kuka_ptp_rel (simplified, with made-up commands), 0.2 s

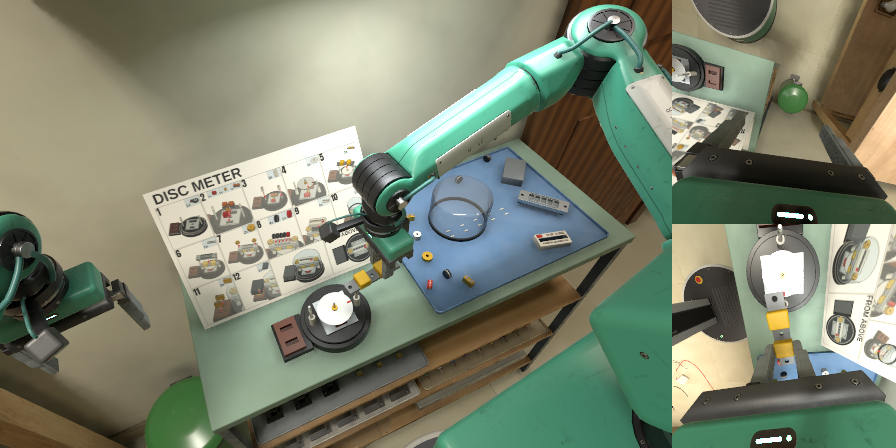R joints 109 18 -106 112 -76 75 -2, 459 3 138, 0 -1 -100, 100 3 0, 27. L joints 117 76 -96 110 -76 107 -144, 478 443 271, -1 -1 -100, 0 100 -1, 110. Torso joints 600. Base. Camera 109 242 763, 59 -26 -76, -48 -87 -7

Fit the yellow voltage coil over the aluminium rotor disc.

R: PTP_REL {A1 0.05, A2 -5.98, A3 0.67, A4 -5.73, A5 2.02, A6 -0.16, A7 3.28}
R: GRIP(0.0)
L: PTP_REL {A1 0.06, A2 -0.08, A3 0.05, A4 -0.01, A5 0.06, A6 0.09, A7 0.09}
